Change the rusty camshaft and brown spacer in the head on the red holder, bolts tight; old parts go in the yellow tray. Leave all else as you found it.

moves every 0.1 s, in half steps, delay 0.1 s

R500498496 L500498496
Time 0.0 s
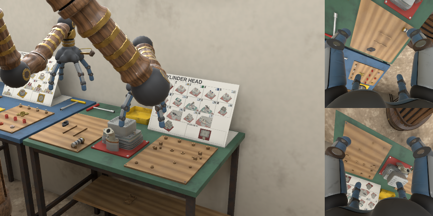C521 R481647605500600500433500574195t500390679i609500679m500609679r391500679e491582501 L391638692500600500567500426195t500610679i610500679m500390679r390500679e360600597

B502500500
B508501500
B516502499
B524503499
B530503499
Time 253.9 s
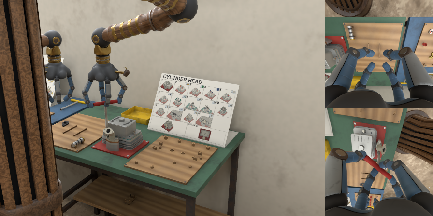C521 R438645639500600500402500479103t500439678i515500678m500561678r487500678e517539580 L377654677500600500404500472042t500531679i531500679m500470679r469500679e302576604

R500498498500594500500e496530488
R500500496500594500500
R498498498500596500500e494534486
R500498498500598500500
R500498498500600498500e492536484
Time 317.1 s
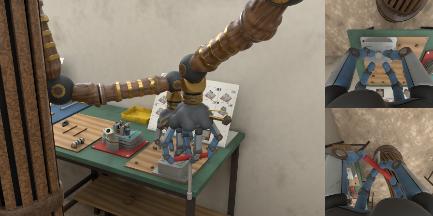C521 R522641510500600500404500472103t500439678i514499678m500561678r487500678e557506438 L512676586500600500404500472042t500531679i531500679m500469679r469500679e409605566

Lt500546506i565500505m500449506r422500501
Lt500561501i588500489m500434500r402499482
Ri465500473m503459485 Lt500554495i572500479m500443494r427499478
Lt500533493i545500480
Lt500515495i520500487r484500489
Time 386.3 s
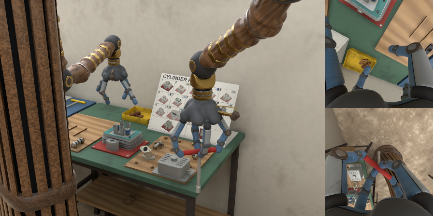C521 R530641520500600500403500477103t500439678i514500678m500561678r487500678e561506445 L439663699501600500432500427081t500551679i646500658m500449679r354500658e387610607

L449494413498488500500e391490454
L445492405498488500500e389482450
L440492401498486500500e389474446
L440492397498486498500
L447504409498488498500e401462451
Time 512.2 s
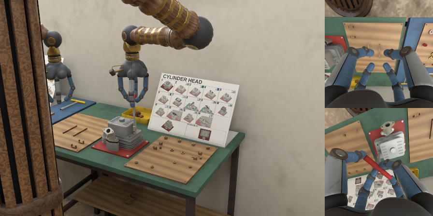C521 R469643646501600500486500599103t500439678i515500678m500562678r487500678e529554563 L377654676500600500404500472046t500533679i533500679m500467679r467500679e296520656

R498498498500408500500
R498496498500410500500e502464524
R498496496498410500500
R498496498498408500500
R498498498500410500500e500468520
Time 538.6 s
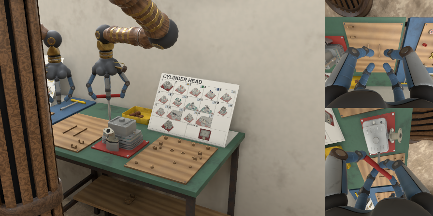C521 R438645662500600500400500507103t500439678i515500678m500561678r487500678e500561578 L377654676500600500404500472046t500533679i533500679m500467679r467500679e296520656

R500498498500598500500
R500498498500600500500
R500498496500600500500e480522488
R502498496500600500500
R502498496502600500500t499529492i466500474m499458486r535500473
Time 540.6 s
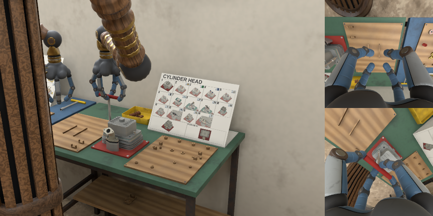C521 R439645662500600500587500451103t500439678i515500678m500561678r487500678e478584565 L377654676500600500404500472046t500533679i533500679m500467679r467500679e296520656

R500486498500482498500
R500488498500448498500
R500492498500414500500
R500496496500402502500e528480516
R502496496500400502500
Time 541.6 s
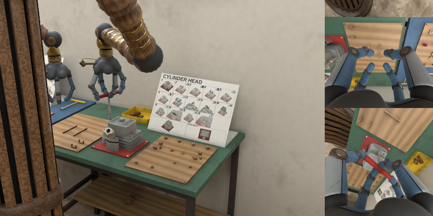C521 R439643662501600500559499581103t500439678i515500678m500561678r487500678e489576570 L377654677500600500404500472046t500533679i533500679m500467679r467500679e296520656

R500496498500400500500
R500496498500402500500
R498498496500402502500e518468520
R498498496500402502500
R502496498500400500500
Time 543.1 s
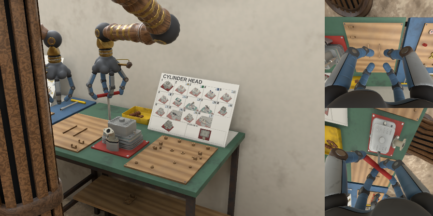C521 R438643662500600499423500437103t500439678i515500678m500561678r487500678e503553582 L377654677500600500404500472046t500533679i533500679m500467679r467500679e296520656

R500496496500406500500e500472516
R500496496500406500500
R500496496500406500500
R500500496500432500500e498482510
R500500498500470500500
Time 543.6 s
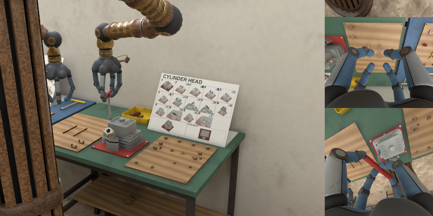C521 R438643662500600500500500400103t500439678i515500678m500561678r487500678e505547585 L377654676500600500404500472046t500533679i533500679m500467679r467500679e296520656

R500504496
R500508496
R500506496
hold
hold
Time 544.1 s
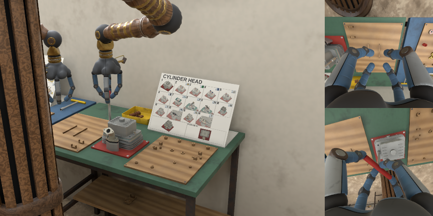C521 R438645662500600500507500400103t500439678i515500678m500561678r487500678e504547585 L377654677500600500404500472046t500533679i533500679m500467679r467500679e296520656

R500498496500508502500
R500498496500542502500
R500498496500578500500
R500498496500594498500e486518496
R500498496498596500500
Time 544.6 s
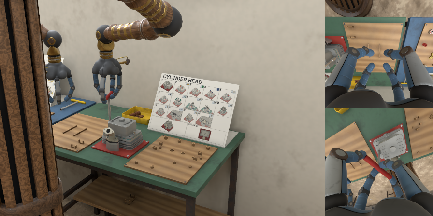C521 R438645662500600500467500406103t500439678i515500678m500561678r487500678e504551583 L377654677500600500404500472046t500533679i533500679m500467679r467500679e296520656

R500498498498596500500
R500498496500596500500e484520494
R498498496500596500500
R500498496500596500500
R500498498500596500500
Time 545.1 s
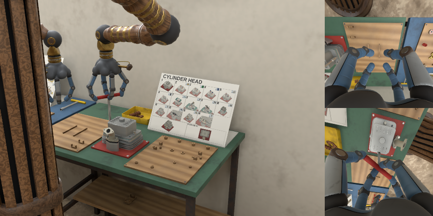C521 R439645662500600500404500471103t500439678i515500678m500561678r487500678e501558580 L377654676500600500404500472046t500533679i533500679m500467679r467500679e296520656

R500498498500596500500e482522494
R500498498500596500500
R500498496500598500500
R500498496500600500500e480522490
R500498496500600500500
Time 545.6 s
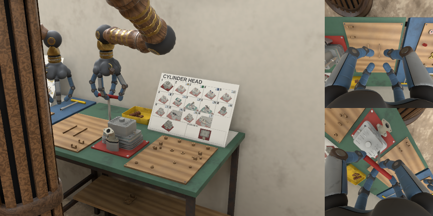C521 R439645662500600500420500560103t500439678i515500678m500561678r487500678e497566576 L377654677500600500404500472046t500533679i533500679m500467679r467500679e296520656

R500498496500600500500
R500498496500602500500e478522490
R502498496500602498500
R502498496500600498500
R500498494500600500500e476520490
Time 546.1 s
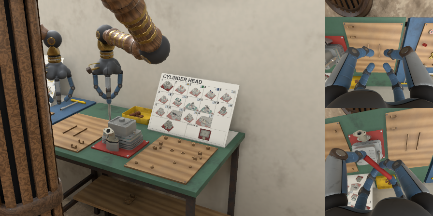C521 R439645663500600500506500600103t500439678i515500678m500561678r487500678e492573572 L377654677500600500404500472046t500533679i533500679m500467679r467500679e296520656

R500498494500600500500
R500498494500600498500
R498498494500600498500
R498498496500600500500e474514494
R500498496500602500500
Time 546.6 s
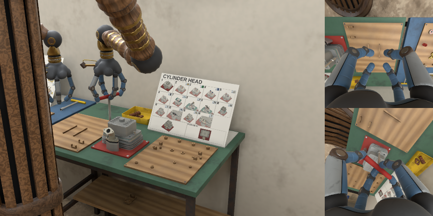C521 R439645662500600500586500552103t500439678i515500678m500561678r487500678e485579568 L377654676500600500404500472046t500533679i533500679m500467679r467500679e296520656

R498498496500602500500
R498498494500600500500
R498498494500600498500e474510494
R498498496500584498500
R500496498
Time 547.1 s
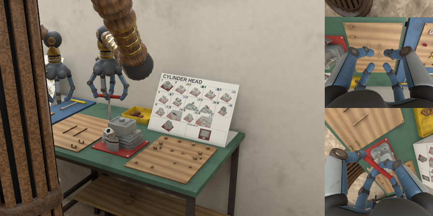C521 R439645662500600499591500459103t500439678i515500678m500561678r487500678e478584565 L377654676500600500404500472046t500533679i533500679m500467679r467500679e296520656

R502494496502500500500
R502488496502490500500
R500486496500482498500
R500488498500446498500
R500492498500414500500e524478520
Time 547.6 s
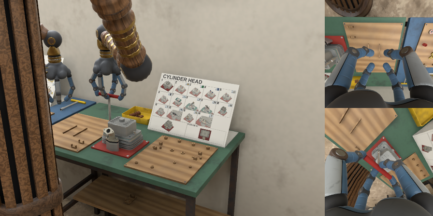C521 R439643662500600500593500462103t500439678i515500678m500561678r487500678e479583565 L377654676500600500404500472046t500533679i533500679m500467679r467500679e296520656

R500494498500402500500e530474520
R502496498498400500500
R502496498498400502500
R500498498500402502500
R500496498500402502500e524474520
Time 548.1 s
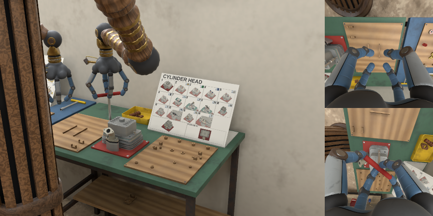C521 R439643662500600500585500553103t500439678i515500678m500561678r487500678e487578569 L377654677500600500404500472046t500533679i533500679m500467679r467500679e296520656

R500496498500402500500
R502496498500402500500
R500498498498400502500e520468522
R500496498498400502500
R500496498500402500500
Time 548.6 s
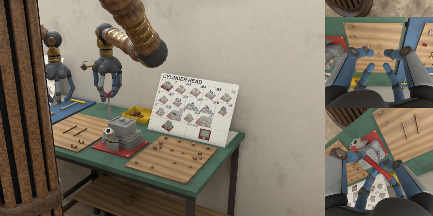C521 R439643662500600500505500600103t500439678i515500678m500561678r487500678e494571573 L377654676500600500404500472046t500533679i533500679m500467679r467500679e296520656

R498496498500402500500e516468520
R498496496500400500500
R500496496500400502500
R498498496498402502500e512468520
R500496498500402500500
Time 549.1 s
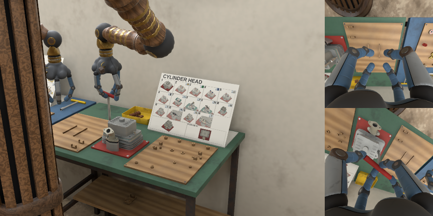C521 R438643662500600500421500561103t500439678i515500678m500561678r487500678e499563577 L377654676500600500404500472046t500533679i533500679m500467679r467500679e296520656

R500496496500400500500
R500496494500400500500e508468518
R500496496500402500500
R500496496500402500500
R498498496500402502500e504472518
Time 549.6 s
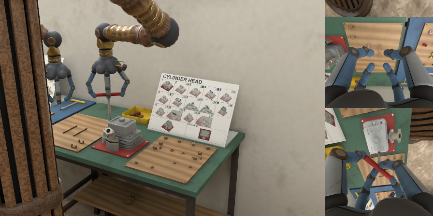C521 R438643662501600500405500470103t500439678i515500678m500561678r487500678e502556581 L377654676500600500404500472046t500533679i533500679m500467679r467500679e296520656

R500496496500404502500
R500496496500406500500
R500496496500406500500e500472516
R500496496500406500500
R502496496500406500500
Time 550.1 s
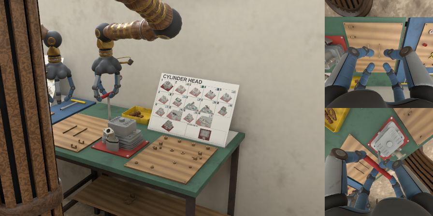C521 R438643662500600500467500406103t500439678i515500678m500561678r487500678e504548584 L377654677500600500404500472046t500533679i533500679m500467679r467500679e296520656

R500498496500430500500
R500502496500470500500
R500506496
R500508496
R500506496
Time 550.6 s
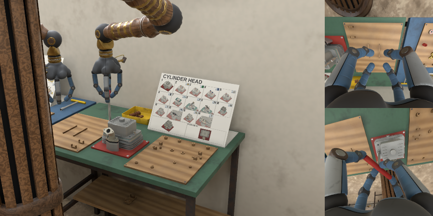C521 R438644662500600500507500400103t500439678i515500678m500561678r487500678e504547585 L377654676500600500404500472046t500533679i533500679m500467679r467500679e296520656

hold
hold
R500496496
R500490496e498490504
hold
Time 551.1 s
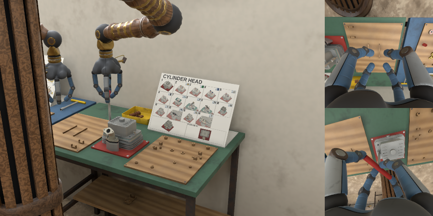C521 R438644662500600500507500400103t500439678i515500678m500561678r487500678e505547585 L377654677500600500404500472046t500533679i533500679m500467679r467500679e296520656

hold
R500498496
hold
hold
hold
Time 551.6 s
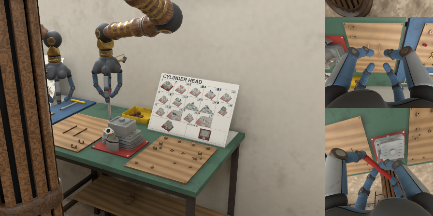C521 R438644662500600500507500400103t500439678i515500678m500561678r487500678e505546585 L377654676500600500404500472046t500533679i533500679m500467679r467500679e296520656

R500498498
R500500498
R500504498
R500506498
R498504496
Ri465500473r534500473
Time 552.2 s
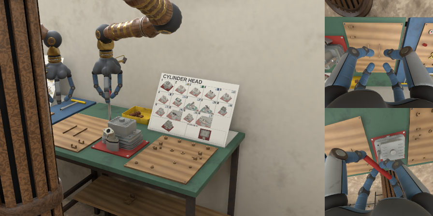C521 R438645662500600500507500400103t500439678i515500678m500561678r487500678e504547585 L377654677500600500404500472046t500533679i533500679m500467679r467500679e296520656

hold
hold
R500496496502540500500
R500498496502582502500
R500498498500596502500e490522492
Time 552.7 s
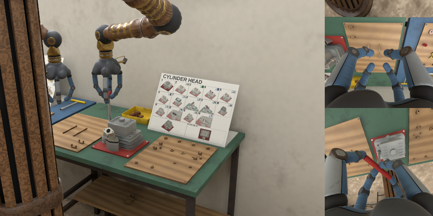C521 R438645662500600500485500401103t500439678i515500678m500561678r487500678e504550583 L377654677500600500404500472046t500533679i533500679m500467679r467500679e296520656

R502498498500596500500
R500498498500596500500
R498498496500598500500e486522494
R498498496500596500500
R498498498500596500500
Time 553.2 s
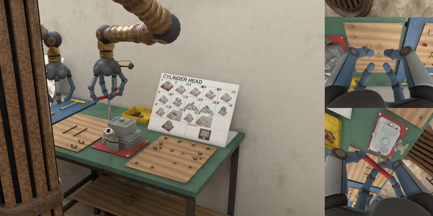C521 R438645663500600501412500453103t500439678i515500678m500561678r487500678e502557580 L377654677500600500404500472046t500533679i533500679m500467679r467500679e296520656

R500498496498596500500e480522494
R500498496498596500500
R500498498500596502500
R500498496500598502500e484524490
R500498496502600500500
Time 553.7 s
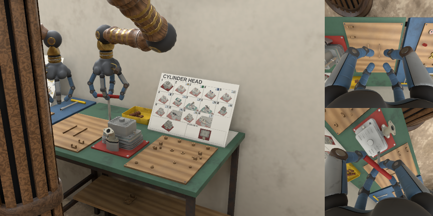C521 R439645663500600500410500543103t500439678i515500678m500561678r487500678e498564577 L377654677500600500404500472046t500533679i533500679m500467679r467500679e296520656

R500498498502600500500
R500498498500600500500e478522490
R500498496500600500500
R500498496502602500500
R502498496502602500500e478522488
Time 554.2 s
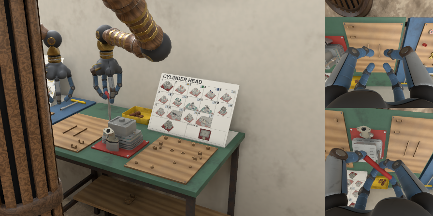C521 R439645663500600500485500599103t500439678i515500678m500561678r487500678e493572573 L377654677500600500404500472046t500533679i533500679m500467679r467500679e296520656

R502498496502600500500
R500498496500600500500
R500498496500600500500e474518490
R500498494502600500500
R498498494502600500500
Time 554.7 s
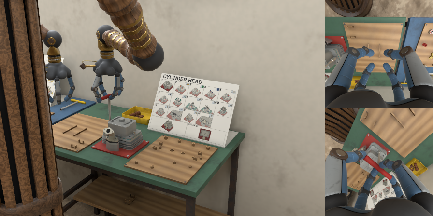C521 R439645663499600500574501567103t500439678i515500678m500561678r487500678e487578568 L377654677500600500404500472046t500533679i533500679m500467679r467500679e296520656

R498498496500602500500e472512494
R498498496500602500500
R500498496500600500500
R498498494500600500500
R498498496500584500500e478508498
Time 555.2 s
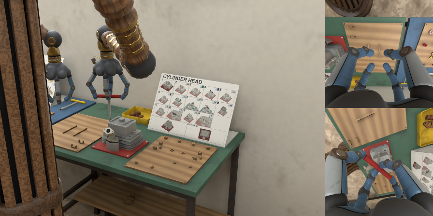C521 R439645662499600500597501476103t500439678i515500678m500561678r487500678e479583565 L377654676500600500404500472046t500533679i533500679m500467679r467500679e296520656

R498496496
R500492496502500498500
R500488498502490500500
R500486498500482500500
R502488496500446500500
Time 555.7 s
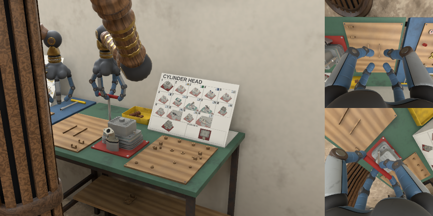C521 R439644662500600500589500455103t500439678i515500678m500561678r487500678e478583565 L377654677500600500404500472046t500533679i533500679m500467679r467500679e296520656

R502492496500414500500e524480516
R502496498500402500500e528476520
R500498498500400500500
R500496498500400502500
R500496498500402502500e524472520
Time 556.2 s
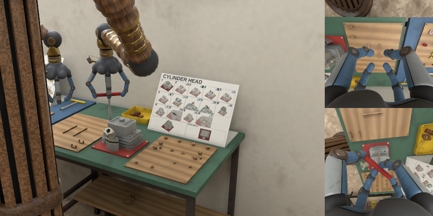C521 R439643662500600500593500537103t500439678i515500678m500561678r487500678e485579568 L377654677500600500404500472046t500533679i533500679m500467679r467500679e296520656

R500496498500402500500
R500498498500402500500
R500498498500400500500e520472522
R500496498500400500500
R502496498500402500500
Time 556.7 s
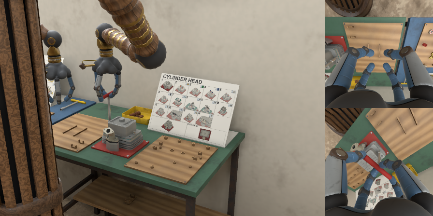C521 R439643663500600501523499597103t500439678i515500678m500561678r487500678e493572572 L377654676500600500404500472046t500533679i533500679m500467679r467500679e296520656

R500496498500402502500e518468522
R498496496500400500500
R500496496500400500500
R498496496500402500500
R498496498500402500500e510466524
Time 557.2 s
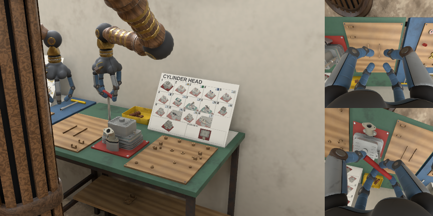C521 R439643663500600500433500575103t500439678i515500678m500561678r487500678e498565576 L377654677500600500404500472046t500533679i533500679m500467679r467500679e296520656

R500496496500400500500
R500496496500400500500
R500498496500402500500e506468520
R500496496500402500500
R500496496500402500500
